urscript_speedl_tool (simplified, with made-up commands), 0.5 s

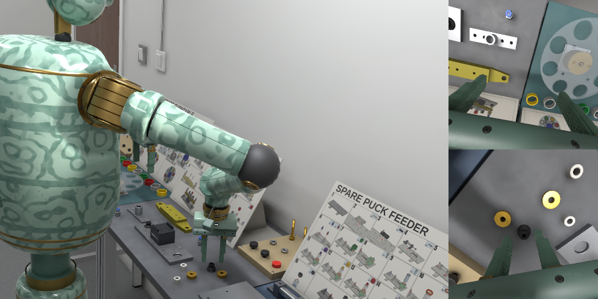R 19 700 1285, 0 100 0, -100 0 -2, 35. L -229 595 1698, 0 100 0, -52 0 85, 110. Base. Camera 741, 2 30 96, 100 -7 0

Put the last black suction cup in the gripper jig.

right: speedl(in_tool([-0.003, 0.004, 0.028, 0.00, 0.00, 0.00]), a=5)
right: rq_move(173)
left: speedl(in_tool([0.000, 0.000, 0.000, 0.00, 0.00, 0.00]), a=5)
left: rq_move(0)
set_base([0.000, 0.000, 0.000])
